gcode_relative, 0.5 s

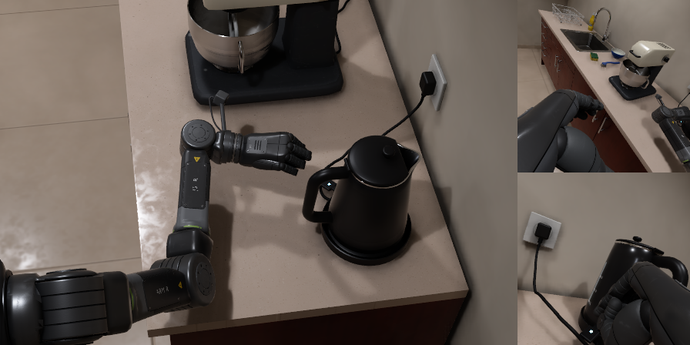R 439 -665 95, 1 -76 -65, -41 -60 69, 0, tips 21 44 80, 17 47 124, 6 44 74, -10 40 66, -22 39 60. L 389 24 384, -21 -77 -60, -97 24 2, 96, tips 15 12 123, 21 -106 124, 4 -106 125, -13 -107 122, -28 -104 102. Camera -610 -364 1445, 60 -12 -79, -15 -99 3

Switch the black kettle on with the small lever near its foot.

T1 G91 G1 X21.0 Y34.1 Z24.4 A0.0 B0.0 C0.0 S0.5
T1 M100 (index) 0.0 0.4 -0.8
T2 G91 G1 X0.0 Y0.7 Z0.0
